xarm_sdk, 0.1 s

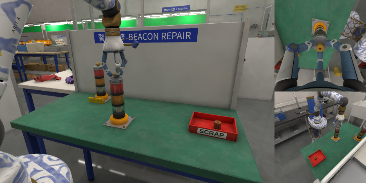R 551 68 232, -1 -1 -100, -98 17 0, 31, tips 0 -24 146, 21 12 147, -20 12 146. Base. Camera 18 -374 389, 80 51 -33, 53 -85 -3
arm.set_servo_cartesian([551.1, 68.4, 232.4, 179.7, -0.7, -99.9])
arm.set_gripper_position(187)
arm.move_thumb(0.0, -24.1, 146.3)
arm.move_index(20.5, 11.6, 146.6)
arm.move_middle(-20.1, 11.7, 146.2)
base.move(0.0, 0.0, 0.0)

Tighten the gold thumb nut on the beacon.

arm.set_servo_cartesian([551.2, 68.5, 232.2, 179.7, -0.7, -89.9])
arm.set_gripper_position(189)
arm.move_index(20.2, 11.5, 146.8)
arm.move_middle(-19.9, 12.2, 146.2)
base.move(-0.1, 0.1, 0.0)
